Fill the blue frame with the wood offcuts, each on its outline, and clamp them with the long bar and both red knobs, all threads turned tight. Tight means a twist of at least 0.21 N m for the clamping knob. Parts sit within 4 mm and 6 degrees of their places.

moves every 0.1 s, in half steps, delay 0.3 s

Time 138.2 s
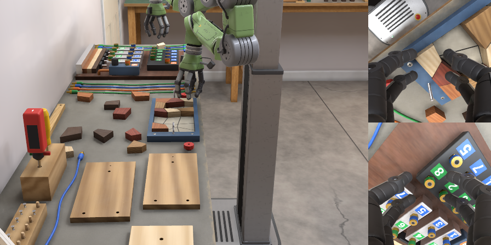C523 R470634834500600500576500435045t519469647i518530647m482530647r482470646e513588773 L508648676489599489445485418035t519526647i518475646m482474647r482529647e546593612

L426484537504472500500
L411492542506468500500
L407498544506470500500
L407506544506470500500
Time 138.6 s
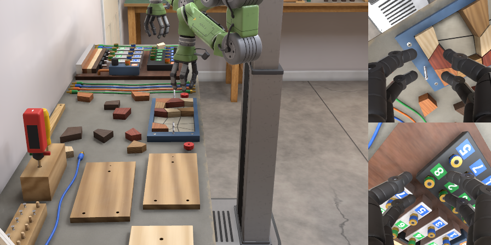C523 R470634834500600500576500435045t519469647i518530647m482530647r482470646e513588773 L496644682492599491461489409035t519526647i518475646m482474647r482526647e548595625

L411512542507470497500
L418516538507468497500
L425518535508468499500
L440518529506470500500
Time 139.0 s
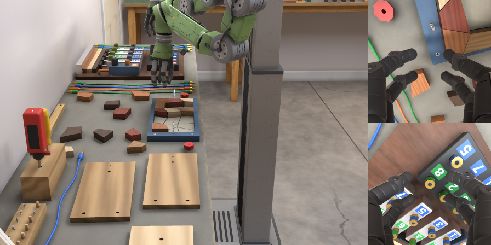C523 R470634835500600500576500435045t519469647i518530647m482530647r482470646e513588773 L476645691497600495483494402035t519526647i518475646m482474647r482526647e537599644

L455516523506472500500
L472512515506478498500
L482506509504484499500
L493502503503492501500
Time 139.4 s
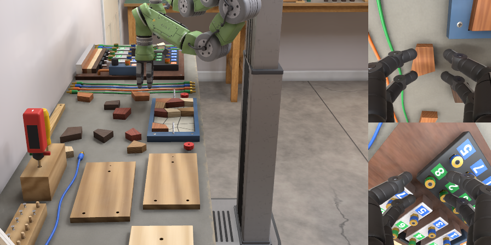C523 R470634835500600500576500435045t519469647i518530647m482530647r482470646e513588773 L465649697499600498502498400035t519526647i518475646m482474647r482526647e526600653

hold
hold
hold
hold
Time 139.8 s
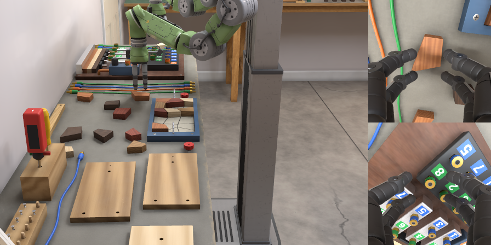C523 R470634835500600500576500435045t519469647i518530647m482530647r482470646e513588773 L462650698500600500510500401035t519526647i518475646m482474647r482526647e524601655

hold
hold
L503498497
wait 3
L504500499t500505500i500495501m500495500r500505500
L502502499t500510500i500489501m500490500r500510500
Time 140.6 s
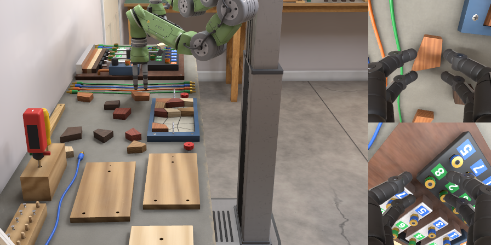C523 R470634835500600500576500435045t519469647i518530647m482530647r482470646e513588773 L462650698500600500510500400035t519526647i518475646m482474647r482526647e525601655

L502504499t500515499i500484500m500485499r500515499
L502506499m500487500r500513500
L502508499t500507500r500508500
L502508499r500504500
L502508499
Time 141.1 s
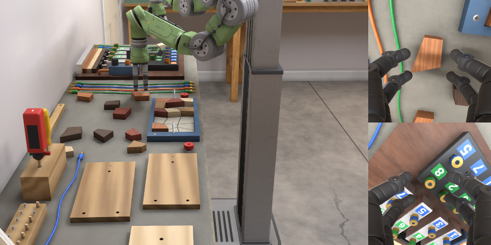C523 R470634835500600500576500435045t519469647i518530647m482530647r482470646e513588773 L462651698500600500510500400063t519540646i518461647m482461646r482539647e525601655

L501506497
L501504497
L502504499
L502510499
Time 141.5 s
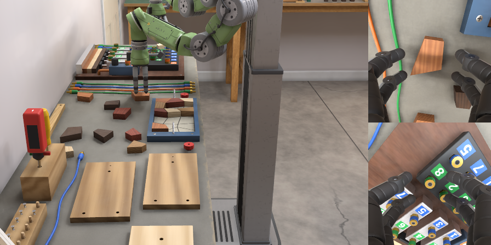C523 R470634835500600500576500435045t519469647i518530647m482530647r482470646e513588773 L462653698500600500510500400068t519542647i518458646m482458647r482543647e525601655

L502518499
L503522497
L503522497
L503520497
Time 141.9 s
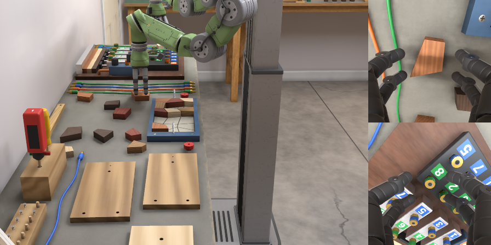C523 R470634835500600500576500435045t519469647i518530647m482530647r482470646e513588773 L462656699500600500510500400068t519542647i518458646m482458647r482543647e525602655

L502514499
L502508499
hold
hold
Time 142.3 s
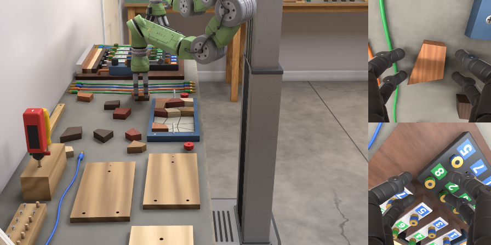C523 R470634835500600500576500435045t519469647i518530647m482530647r482470646e513588773 L462660698500600500510500400068t519542647i518458646m482458647r482543647e525603654

hold
Lt500495500i500506501m500505500r500495500
Lt500489500i500511501m500511500r500489500
Lt500488500i500512500m500512500r500488500
Lt500488500i500512500m500512500r500488500
Lt500487500i500513500m500513500r500487500
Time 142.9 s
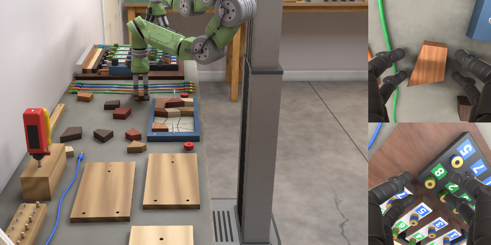C523 R470634835500600500576500435045t519469647i518530647m482530647r482470646e513588773 L462660698500600500510500400063t519540647i518461647m482460647r482540647e525604654

Lt500499499i500502499m500503499r500497499
Lt500499498i500504498m500508497r500492497
Lt500499498i500503498m500511497r500491497
L501494497m500509498r500491498
